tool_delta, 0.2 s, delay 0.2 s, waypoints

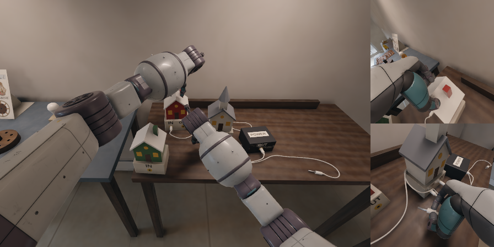R 74 647 618, -31 92 24, 93 23 29, 0, tips 24 43 133, 27 69 135, 9 56 79. L -50 469 813, 8 98 20, 89 1 -45, 51, tips 21 -22 153, 29 -94 154, 6 -94 154. Base. Camera 702, 0 64 76, 100 0 0

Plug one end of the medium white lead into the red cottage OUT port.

R567455545492506528500t503518491i504483489m500500500 L498500510500500500501t500500500i500500500m500501500 B500500500
